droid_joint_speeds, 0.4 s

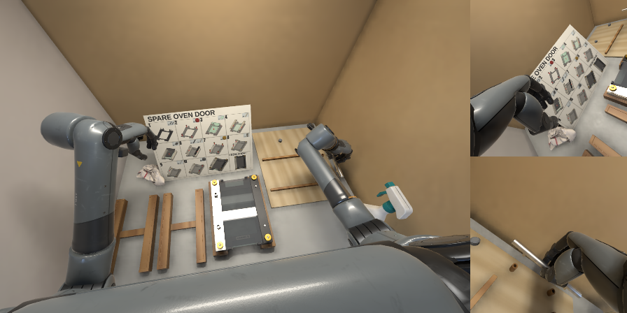R joints 9 26 -8 78 -20 -90 97, 507 -504 63, -1 -18 -98, 0 -98 18, 8, tips 18 34 123, 25 59 125, 6 58 124, -13 56 121. L joints 6 16 -3 130 27 -96 -4, 501 219 247, 0 0 -100, -90 43 0, 25, tips 17 -26 123, 25 -68 124, 6 -68 124, -13 -41 67. Torso joints 794. Base. Camera 122 -10 708, 57 -8 -82, -14 -99 0

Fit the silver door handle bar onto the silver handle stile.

[-0.06, 0.01, 0.01, 0.24, -0.01, -0.10, -0.12, 1.00, 0.000, 0.000, 0.000, 0.000, 0.000, 0.000, 0.000, 0.000, 0.000, 0.000, 0.000, 0.000, 0.00, 0.00, 0.00, 0.00, 0.00, 0.00, 0.00, 0.73, 0.000, 0.000, 0.000, 0.000, 0.000, 0.000, 0.000, 0.000, 0.000, 0.000, 0.000, 0.000, 0.000, 0.000, 0.000, 0.000]
